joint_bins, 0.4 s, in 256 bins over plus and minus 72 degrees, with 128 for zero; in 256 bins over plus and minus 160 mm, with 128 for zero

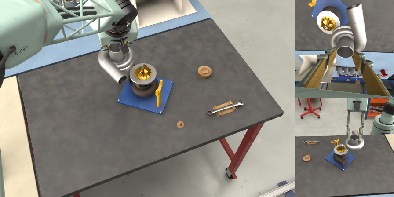R joints 50 19 102 31 40 -62, 637 -541 296, 49 -6 -87, 14 99 1, 58. Torso joints 24. Base. Camera -173 -367 1123, 54 -19 -82, -36 -93 -2

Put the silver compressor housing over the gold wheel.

138 138 113 132 151 93 70 128 128 128 128
